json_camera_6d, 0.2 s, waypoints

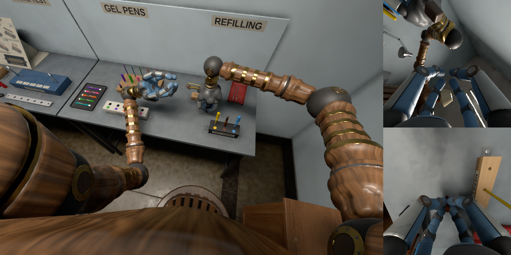R 90 -115 887, 0 49 87, 84 -47 26, 8, tips 0 -14 178, 14 0 179, 0 14 179, -13 0 179. L -85 -195 657, 85 -8 -53, 22 -85 48, 22, tips 0 21 179, 21 0 179, 0 -21 178, -20 0 179. Camera 772, 0 -48 -88
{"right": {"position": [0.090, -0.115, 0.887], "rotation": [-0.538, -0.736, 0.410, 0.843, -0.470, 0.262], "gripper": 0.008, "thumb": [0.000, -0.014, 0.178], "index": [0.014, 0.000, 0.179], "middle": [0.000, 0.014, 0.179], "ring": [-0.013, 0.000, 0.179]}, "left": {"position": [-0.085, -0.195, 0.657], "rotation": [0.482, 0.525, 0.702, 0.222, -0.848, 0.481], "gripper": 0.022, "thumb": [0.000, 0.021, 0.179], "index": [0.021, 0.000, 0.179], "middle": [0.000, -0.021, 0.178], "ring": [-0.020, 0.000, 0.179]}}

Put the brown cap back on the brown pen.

{"right": {"position": [0.089, -0.129, 0.861], "rotation": [-0.538, -0.737, 0.409, 0.843, -0.469, 0.264], "gripper": 0.000, "thumb": [0.000, -0.006, 0.174], "index": [0.002, 0.000, 0.172], "middle": [0.000, 0.002, 0.172], "ring": [-0.001, 0.000, 0.172]}, "left": {"position": [-0.085, -0.195, 0.656], "rotation": [0.482, 0.524, 0.702, 0.222, -0.848, 0.481], "gripper": 0.022, "thumb": [0.000, 0.021, 0.179], "index": [0.020, 0.000, 0.179], "middle": [0.000, -0.021, 0.178], "ring": [-0.020, 0.000, 0.179]}}
